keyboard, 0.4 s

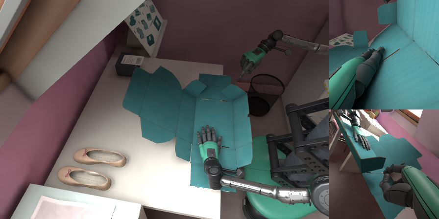R 395 759 822, -29 94 -19, -78 -35 -53, 0, tips 33 78 95, 29 110 121, 5 40 64, -10 38 59, -22 38 54. L 186 892 464, 0 90 43, -5 43 -90, 29, tips 55 -104 75, 27 -143 97, 4 -153 102, -18 -145 98, -40 -122 87. Base. Camera 1539, -1 78 62, 100 2 0

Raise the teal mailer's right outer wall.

R> d34 f99 w2 k8 e11 j14 L> x15
